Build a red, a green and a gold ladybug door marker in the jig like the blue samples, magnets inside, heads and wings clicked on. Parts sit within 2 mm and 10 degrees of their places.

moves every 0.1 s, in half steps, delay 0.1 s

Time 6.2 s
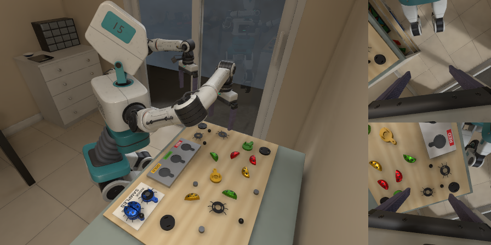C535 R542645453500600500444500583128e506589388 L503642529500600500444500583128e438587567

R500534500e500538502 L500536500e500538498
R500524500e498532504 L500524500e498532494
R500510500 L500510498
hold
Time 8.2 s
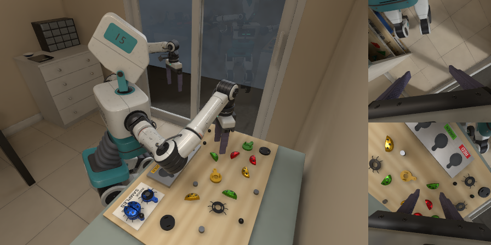C535 R537647408500600501490499599067e484611362 L478649565500600500444500583128e408598592

R484500389500546500500e390432490 L466500550
R485500383498550502500e395424508 L475500536
R485500381498550500500e421446512 L487500519
R485500381498550500500e446478504
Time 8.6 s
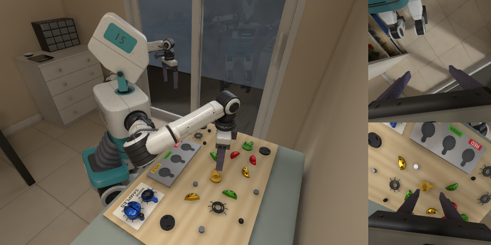C535 R534647384500600501525500597067e463598362 L472649574500600500444500583128e402600595

R485500381498552500500
R487500383498552500500
R485500383498550500500
R485502381498548502500
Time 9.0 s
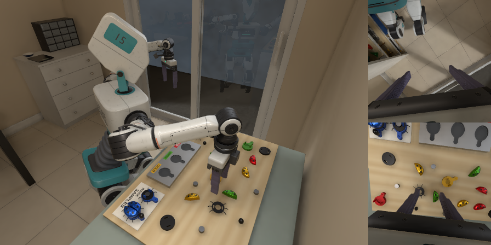C535 R530647358501600501560499580067e457598361 L472649575500600500444500583128e402600595

R485502381498548502500
R487502379498546502500
R487502379498542500500
R487508379498538500500
